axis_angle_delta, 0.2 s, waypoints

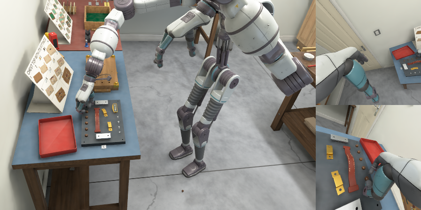R 826 -69 833, 0 0 -100, 86 51 0, 13, tips 24 35 133, 26 82 135, 9 54 93. L 646 427 1415, 0 0 -100, -100 0 0, 119, tips 21 14 152, 30 -130 154, 6 -130 154. Base. Camera 1181 1109 1906, -45 -63 -64, -86 51 10

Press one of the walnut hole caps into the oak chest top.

right position: 0.2 0.2 -0.8; rotation: 0.12 -0.06 -0.99 0.4; gripper: 1.3; thumb: 0.0 0.0 0.0; index: 0.0 -0.1 0.0; middle: 0.0 0.0 0.0
left position: 0.0 0.0 0.0
base: 0.0 0.0 0.0
